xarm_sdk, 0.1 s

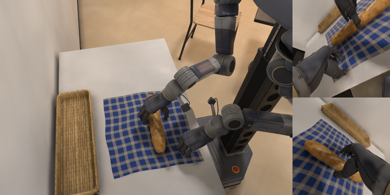R 449 93 52, 0 4 -100, 100 -3 0, 72, tips 15 3 124, 21 91 126, 4 90 125, -12 91 122, -27 90 109. L 339 224 15, 0 0 -100, -100 5 0, 36, tips 16 -22 124, 21 -72 125, 4 -73 125, -12 -67 122, -28 -70 109. Base. Camera 606 608 904, -14 -59 -79, -97 23 0
right.set_servo_cartesian([449.1, 93.2, 51.7, -179.8, -2.2, 88.1])
right.set_gripper_position(639)
right.move_thumb(14.8, 3.1, 124.3)
right.move_index(21.0, 90.6, 125.7)
right.move_middle(3.8, 89.9, 125.4)
right.move_ring(-12.4, 90.8, 121.9)
right.move_little(-27.4, 90.3, 108.8)
left.set_servo_cartesian([338.8, 224.3, 14.6, -179.8, 0.1, -92.9])
left.set_gripper_position(315)
left.move_thumb(15.6, -21.8, 123.9)
left.move_index(21.1, -72.0, 125.2)
left.move_middle(4.0, -72.8, 125.0)
left.move_ring(-12.4, -67.3, 121.6)
left.move_little(-27.5, -69.7, 109.4)
base.move(0.0, 0.0, 0.0)

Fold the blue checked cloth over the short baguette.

right.set_servo_cartesian([428.9, 69.6, 68.0, -179.7, -2.1, 88.1])
right.set_gripper_position(460)
right.move_thumb(14.8, 15.1, 124.3)
right.move_index(21.0, 80.6, 125.7)
right.move_middle(3.8, 77.9, 125.3)
right.move_ring(-12.4, 79.8, 121.9)
right.move_little(-27.3, 79.3, 108.8)
left.set_servo_cartesian([338.1, 224.7, 13.0, -180.1, 0.2, -92.8])
left.move_thumb(15.5, -21.5, 124.0)
left.move_index(21.0, -71.5, 125.2)
left.move_middle(4.0, -73.4, 125.1)
left.move_ring(-12.4, -67.2, 121.6)
left.move_little(-27.4, -69.5, 109.4)
